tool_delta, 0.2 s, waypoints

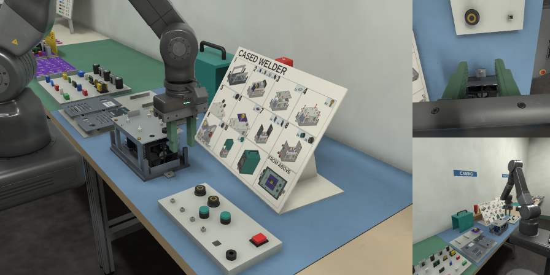R -56 411 811, 0 100 1, -82 0 -57, 36. Base. Camera 1339, 0 44 90, 100 0 0

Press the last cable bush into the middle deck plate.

R551510509500501500500 B500500500
